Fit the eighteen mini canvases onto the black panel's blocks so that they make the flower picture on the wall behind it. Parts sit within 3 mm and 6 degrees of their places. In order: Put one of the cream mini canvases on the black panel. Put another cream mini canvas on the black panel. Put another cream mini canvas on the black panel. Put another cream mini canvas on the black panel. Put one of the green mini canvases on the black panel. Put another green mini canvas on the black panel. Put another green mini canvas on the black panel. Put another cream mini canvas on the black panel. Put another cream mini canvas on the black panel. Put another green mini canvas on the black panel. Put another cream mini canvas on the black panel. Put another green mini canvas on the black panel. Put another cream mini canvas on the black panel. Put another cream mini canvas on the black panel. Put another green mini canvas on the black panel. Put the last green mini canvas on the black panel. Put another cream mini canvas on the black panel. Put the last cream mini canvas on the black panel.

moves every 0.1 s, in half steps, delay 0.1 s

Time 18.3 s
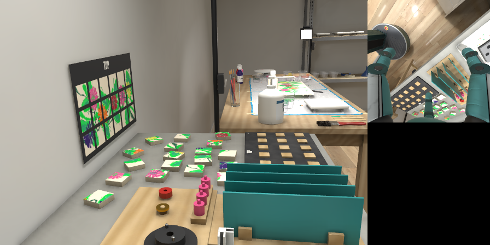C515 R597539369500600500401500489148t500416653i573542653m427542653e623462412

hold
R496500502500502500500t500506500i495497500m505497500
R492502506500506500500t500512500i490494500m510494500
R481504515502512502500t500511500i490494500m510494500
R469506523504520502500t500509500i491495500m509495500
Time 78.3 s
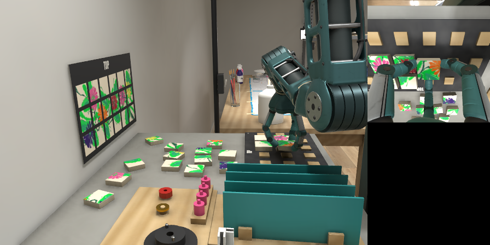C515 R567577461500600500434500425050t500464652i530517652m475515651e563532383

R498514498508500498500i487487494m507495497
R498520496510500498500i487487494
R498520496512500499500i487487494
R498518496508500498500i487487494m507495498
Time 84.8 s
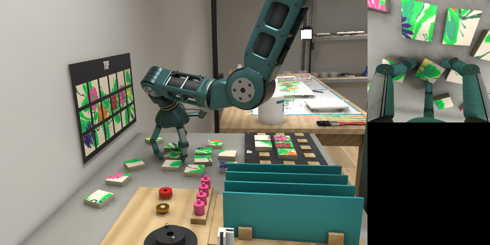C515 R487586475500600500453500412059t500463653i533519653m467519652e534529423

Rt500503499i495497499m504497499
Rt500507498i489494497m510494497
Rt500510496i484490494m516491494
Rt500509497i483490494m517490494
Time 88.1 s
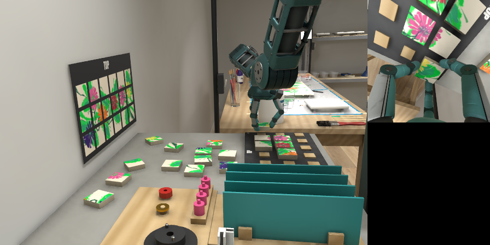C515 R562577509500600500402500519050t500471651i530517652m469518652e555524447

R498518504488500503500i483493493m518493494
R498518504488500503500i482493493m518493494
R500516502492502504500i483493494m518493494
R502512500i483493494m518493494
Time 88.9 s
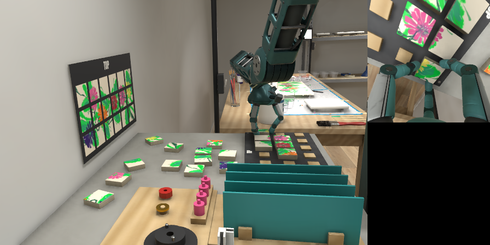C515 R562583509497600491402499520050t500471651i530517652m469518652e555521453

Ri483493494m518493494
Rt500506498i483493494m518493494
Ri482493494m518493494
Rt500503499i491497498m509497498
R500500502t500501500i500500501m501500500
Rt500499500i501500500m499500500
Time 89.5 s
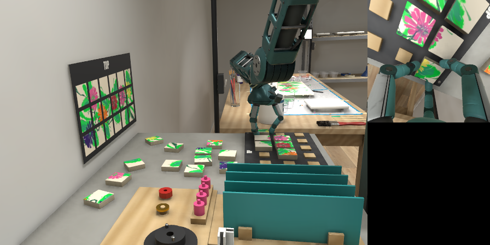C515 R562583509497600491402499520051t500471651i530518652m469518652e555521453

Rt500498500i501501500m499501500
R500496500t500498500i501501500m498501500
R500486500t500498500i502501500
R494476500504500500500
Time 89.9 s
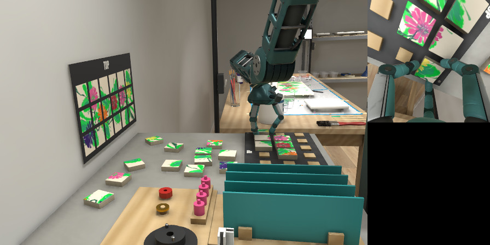C515 R562582510497600491402499520055t500468651i532519652m466519652e555521453

R486464499514502499500
R472462497530506499500t500496501
R454466494550512502500t500495501m501500500
R440470493562526513500
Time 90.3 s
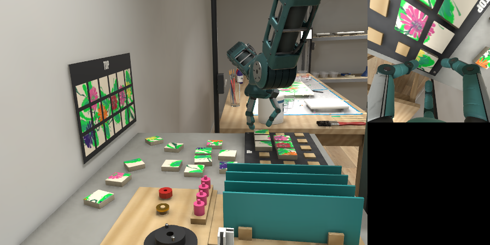C515 R558575510497600507403496522058t500466651i533519652m466520652e554524448

R430474495563544531500t500497500
R430478497554558546500t500498500
R438484499540566558500
R446488502523572565500
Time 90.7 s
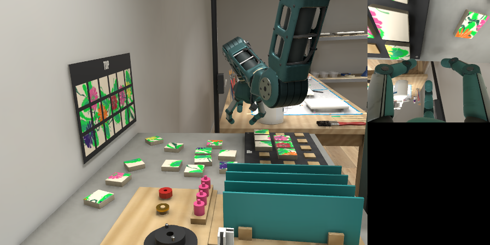C515 R543569510486585551420460545061t500462652i533519652m467519652e554531430

R452492502509574566500
R454496502495574566500
R454500502483574565500
R454502504469574561500
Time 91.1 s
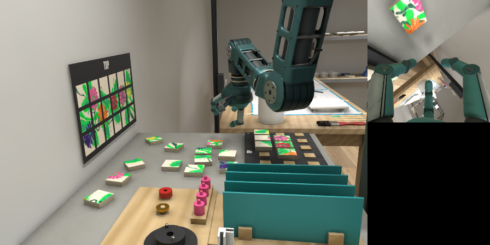C515 R532567511481574564480433571061t500461652i533519652m467519652e555533425

R452506506458572554500
R446512508446570542500
R438518509435566529500
R438518509431552513500
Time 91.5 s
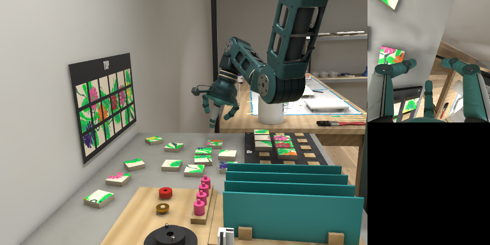C515 R521570512484586548543463582061t500461652i533519652m467519652e554530434

R444516510438532497500
R452512508446518488500
R454506506455516484500
R454502502463522486500
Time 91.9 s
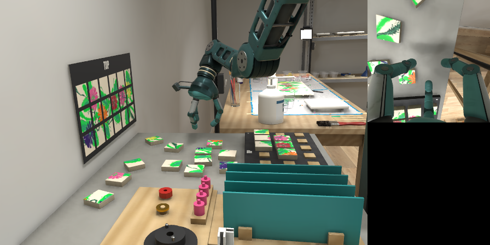C515 R509573513494599509562497578061t500461652i533519652m467519652e545518456

R440500501478548493500
R424500501494576496500
R416502498502590496500
R414502498504592498500
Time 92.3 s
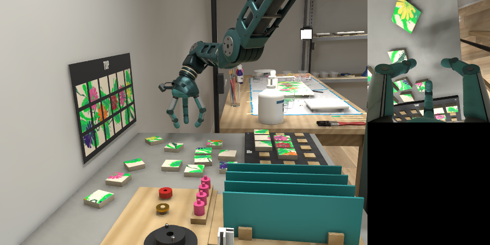C515 R495573513500600497588502547061t500461652i533519652m467519652e537508464

R414508502504594498500
R416514504504592500500
R424524503504582500500
R434528501504570500500
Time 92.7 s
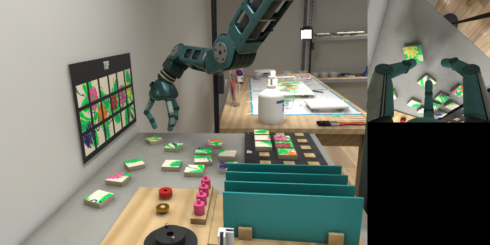C515 R477575514500600498598500481061t500461652i533519652m467519652e530512457

R454524502506550500500
R474516501504530500500
R490510500502514500500
R498506500
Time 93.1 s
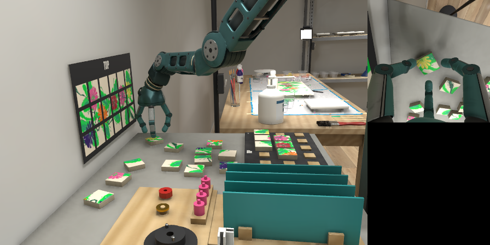C515 R468579514500600499587500451061t500461652i533519652m467519652e524510454

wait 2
R500500500
hold
R500502500
R500510502
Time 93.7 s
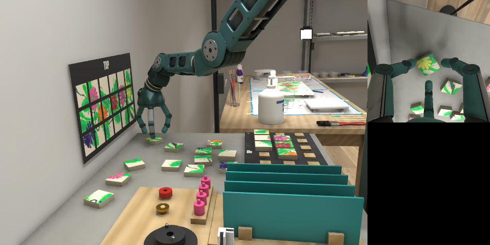C515 R468580514500600500587500450061t500461652i533519652m467519652e523510454

R500520502
R500524502
R500524502500502500500
R500518500
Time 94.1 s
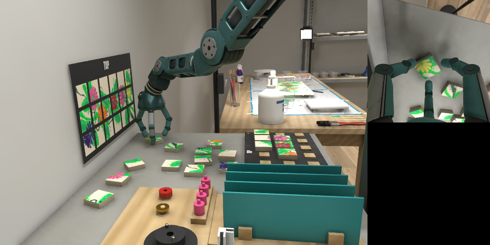C515 R468584515500600500587500450061t500461652i533519652m467519652e522508455

R502512498
hold
hold
hold
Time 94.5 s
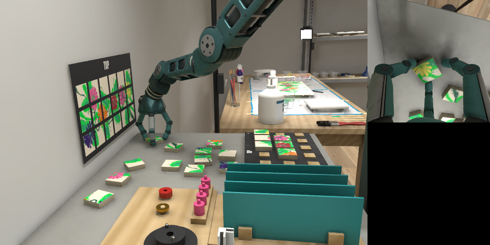C515 R468586515500600500586500450061t500461652i533519652m467519652e522507456

Rt500504500i496498500m504498500
hold
Ri496498500m504498500
Rt500501500
Rt500506499i493496498m509495498
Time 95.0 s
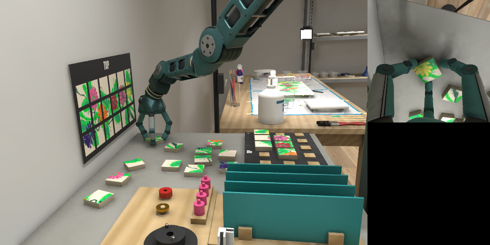C515 R468586515500600500586500450056t500463652i530517652m468518653e522507456

Rt500511497i487493495m515491495
R498496500t500513496i486492494m517490493
R498486500t500515496i488493496m518490494
R506472500500498500500i489494497
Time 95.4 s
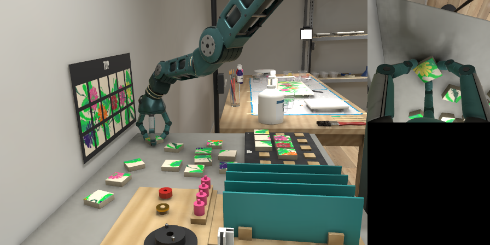C515 R468586515500600500586500450050t500464652i525514650m470517652e522507456

R520458499500496500500i490494497
R542452496500490500500m518489493
R568456495500484500500
R596464494500480500500
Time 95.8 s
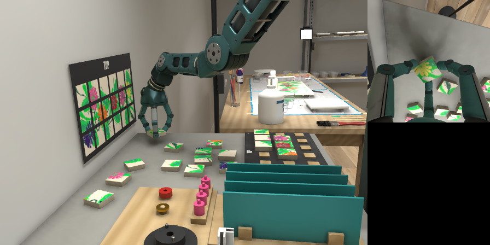C515 R472578514500600500588500453049t500464652i524514651m470517652e527513453

R616474493500474500500
R620480491500472498500m517489494
R608486493498476498500m517489493
R584490496498482498500m517488493
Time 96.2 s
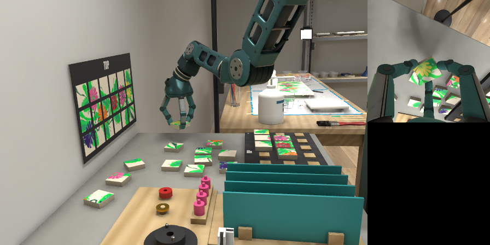C515 R495572512500600501595501469049t500464652i524514651m470517652e541522447

R554496498498486500500m517488493
R528500499m517488493
R512500501m517488493
R502500500500500498500m517488493
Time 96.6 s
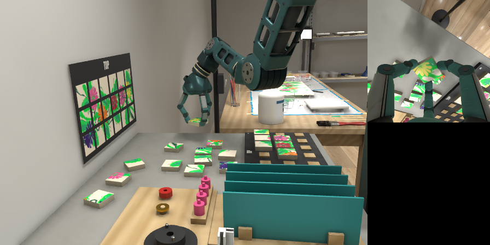C515 R508571511499600500598501479049t500464652i524514651m470517652e547524446

Rm517488493
Rm516488493
R500494500i490493496m516487493
R500482500i490493496m516487493e500482500
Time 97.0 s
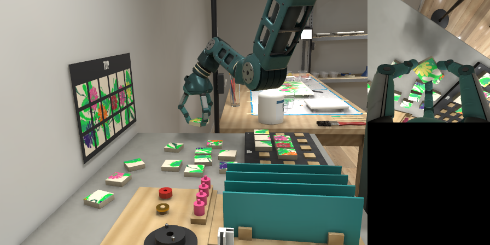C515 R509571511500600500598500479049t500464652i524514651m470517652e547524446

R500466500i490493496m516487493e500464500
R500454500i491493496m516487493e500454500
R500454500i491493496m516487493e500456500
R500460500i491493496m516487493e500458500
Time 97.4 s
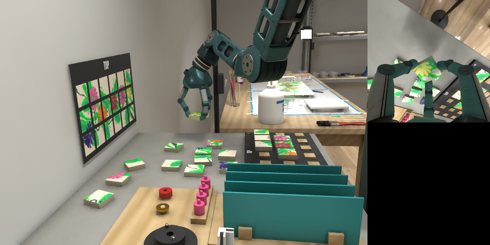C515 R509564511500600500598500479049t500464652i524514651m470517652e547518446

R500476500t500515495i491493496m516487493e500470500
Ri491493496m516486493
Ri491493496m516486493
Ri491493496m516486493
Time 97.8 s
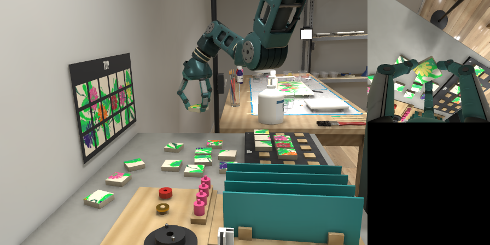C515 R509558511500600500598500479049t500464652i525514651m470517652e547512446

Ri491493496m516486493
Ri491493496m515486493
R506498498500498500500i491493497m515486494
R518500499500496500500i491493497m515486494
R540504498500490500500i491493497m515486494
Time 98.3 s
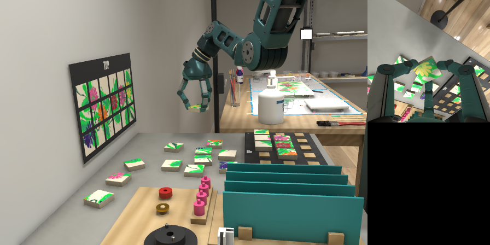C515 R509558511500600500598500480049t500465652i525514651m470517652e547512446

R568508495500484500500i491493496m516486493
R594510494500480500500i491493496m516485493
R614512493500474500500i491493496m515485493
R626514492498472500500i492493496m515485493
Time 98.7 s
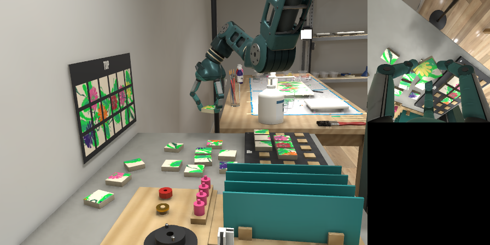C515 R522560511500600501599500490049t500465652i525514651m470517652e553513445

R628514492498470500500i492493496m515485493
R628520494500472500500i492493497m515485493
R628530494502472498500i492493497m515485493
R622542493502474498500i492494497m515485493
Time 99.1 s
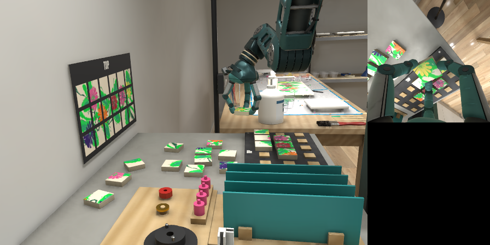C515 R549563509499600501599501511049t500465652i525514651m470517652e563514445

R608552493500474498500i492493497m515485494
R584552494498478498500i492493497m515485493
R556540496498486498500i492494497m515485493
R532524501498492498500i492494497m515485493
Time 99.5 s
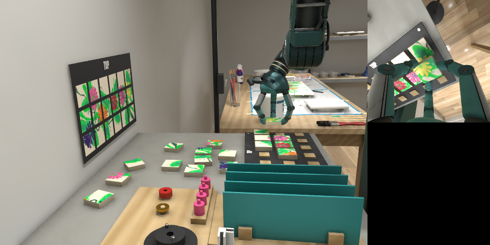C515 R573574507499600501596501529049t500465652i525514651m470517652e572511448

R512510501i492494497m515485493
R502502500i492494497m515485493
Ri492494497m515485493
R498500500i493494497m515485493
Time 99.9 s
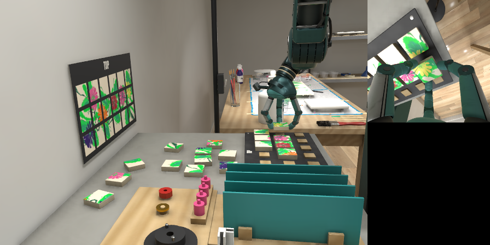C515 R577577507500600500595500533049t500465652i525514651m470517652e574510450

Ri493494497m515485493
Ri493494497m515485493
R500504500502500502500i493494497m515484493
R502512500504500508500i493494497m515484493
R504520498503500512500i493494497m515484493
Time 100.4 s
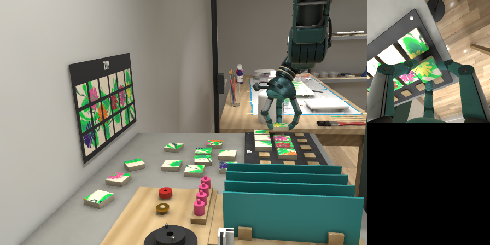C515 R577577507499600500595500533049t500465652i525514651m470517652e574510450

R504518498501500512500i493494497m515484493
R502516500502500508500i493494497m515484493
R502512502i493494497m515484493
R500510500i493494497m515484493
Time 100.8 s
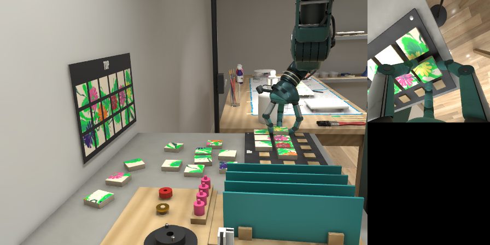C515 R577581506491600502594507533049t500465652i525514651m470517652e577509451

R500506500i493494497m515484493
R500504500i494494497m515484493
Ri494494497m515484493
Ri494494497m514484493
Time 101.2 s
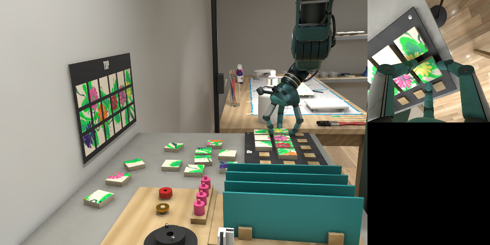C515 R577582507491600503594507533049t500465652i525514651m470517652e577508451

R498504500i494494497m514484493
Ri494494498m514484494
R498500500i494494498m514484494
R500496500i494494498m514484494
R500490500i494494498m514484494
R500486500i494494497m514484493
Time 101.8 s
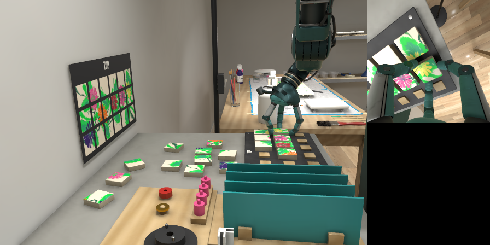C515 R577582507491600502594507533050t500465652i525514651m470518652e577508451

R500484500i494494497m514484493
R500484498i494494497m514484493
R500486498i494494498m514483494
R498492500i494494498m514483494
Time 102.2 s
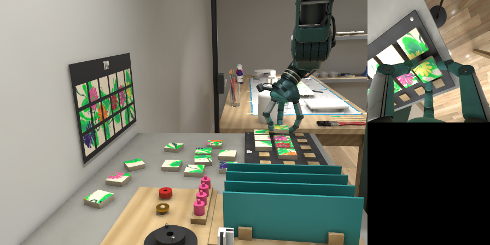C515 R577579507491600503594507533050t500465652i525514651m470517652e577509450

Ri494494498m514483493
Ri494494498m514483493
R500498500i494494497m514483493
Ri494494497m514483493
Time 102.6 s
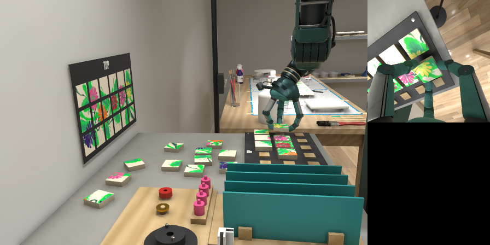C515 R577578507491600502594507533050t500465652i525514652m470518652e577509450

Ri494494497m514484493
R500504500i495494498m514484494
R502512500i495494498m514484494
R502516500i495494498m514484494
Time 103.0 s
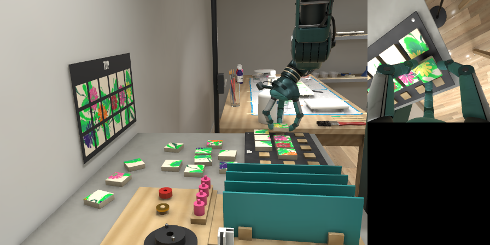C515 R577578507491600502594507533050t500465652i525514651m470518652e577509450

R500516500i495494498m514484494
R500514500i495494498m514484494
R500512500i495494498m514484494
R500508500i495494498m514484494
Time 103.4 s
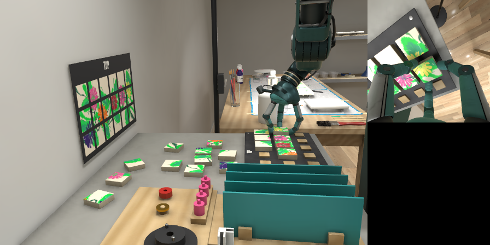C515 R577581507491600502594507533050t500465652i525514651m470518652e577509451

R500504500i495494498m514484494
R500504500i495494498m514484494
Ri495494498m514484494
Ri495494498m514484493
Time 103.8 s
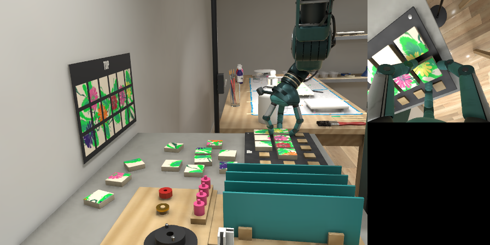C515 R577582506491600502594507533050t500465652i525514651m470518652e577508451

Ri495494498m515484493
Ri495494498m514484494
Rt500508498i497497499m508491497
R500502500t500501500i500499500m501499500
R500500500t500499500i501500500m499500500
R500500500t500498500i501501500m499501500
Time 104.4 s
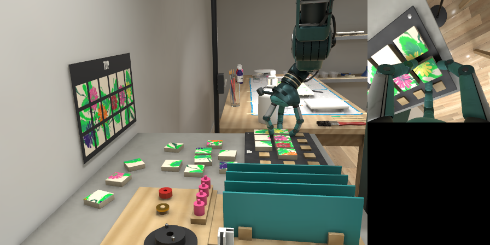C515 R577583506491600503594507533051t500464652i525515652m469518652e577508451

R500496500t500498500i502501500m499501500
R500488500t500497500i502501500m499501500
R492476498500502500500i502501500
R480464497500506500500
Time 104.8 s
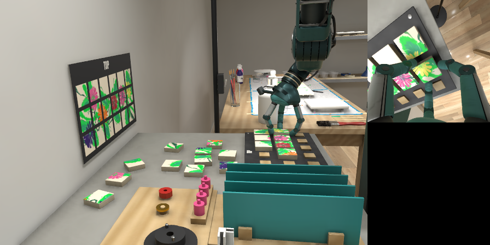C515 R577581507491600502594507533055t500462652i527516652m467519653e577508451

R456462492500510498500i505503500
R425470485498518498500t500501500
R397482479496524496500
R377492475496530496500i502501501
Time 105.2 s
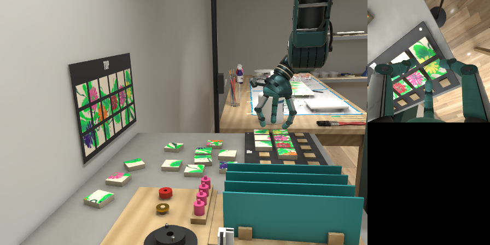C515 R568574505493600503597507525059t500461652i531518652m466519653e572513444

R367500474496534496500
R365508474496534496500t500500501
R371516474498532496500
R385524477498530498500
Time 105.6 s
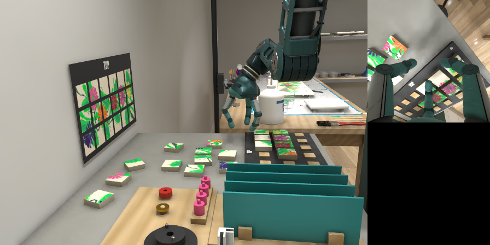C515 R541574500497600501600503502060t500462652i533519653m466519653e561518434

R407526482498524498500
R436522489500516498500
R466516495500508500500
R488510497
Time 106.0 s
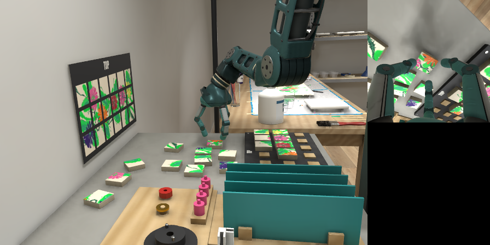C515 R521579496500600500599500485060t500462653i533519653m466519653e555519430

hold
hold
R500510502502502500500t500499500i501501500m499501500
R498522502t500497500i502501500m498501500
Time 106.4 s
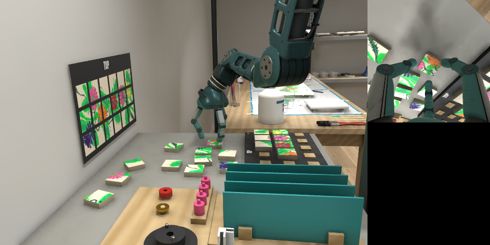C515 R519580496500600500599500483060t500462653i533519653m466519653e554520430

R498528500
R498524502
R498518502
R500512500
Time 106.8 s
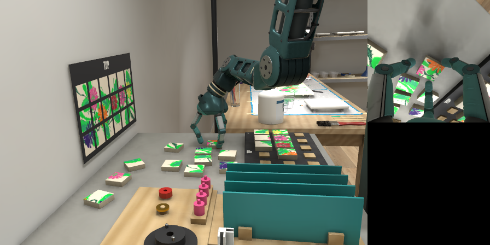C515 R519585496500600500598500482065t500459653i535520653m465520653e554519430

R500506500
hold
hold
Rt500504500i497498500m503498500
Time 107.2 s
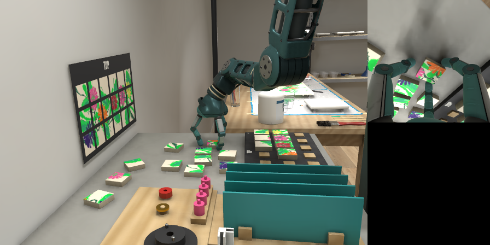C515 R519586496500600500598500483065t500459653i535520653m465520653e554519430

Rt500506500i495497500m505497500
Rt500506500
Rt500506500i495497500m505497500
Rt500503499i496498499m504498499
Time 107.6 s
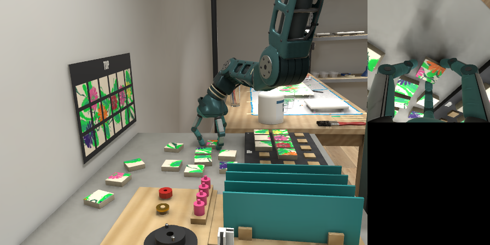C515 R519586496500600500598500483056t500465653i532518653m468519653e554519430

Rt500505498i491495497m509495497
Rt500509496i485491494m515491494
R500490500t500510496i483490493m517490493
R502478498m517490494
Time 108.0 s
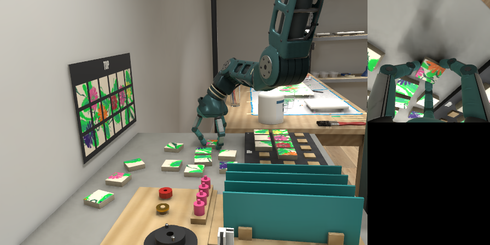C515 R519586496500600500598500483050t500472650i530517652m469518652e554519430

R508464490
R519456479t500505499i483490494
R538458460
R555464438
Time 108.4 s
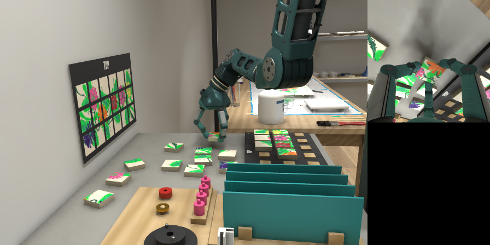C515 R521578493500600501598501483049t500472650i530517652m469518652e555520427

R572476419
R584488408498502498500
R588494404
R588496404m517491494
